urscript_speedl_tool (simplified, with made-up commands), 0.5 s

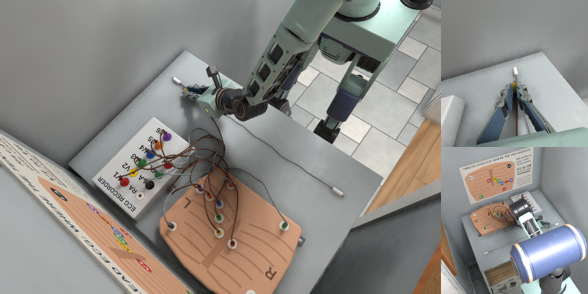R -138 805 528, -62 58 53, 65 0 76, 11. Base. Camera 828, -5 92 39, 100 5 0

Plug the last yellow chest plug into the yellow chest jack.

speedl(in_tool([0.058, -0.021, -0.047, -0.02, -0.09, 0.14]), a=5)
rq_move(255)
set_base([0.000, 0.000, 0.000])
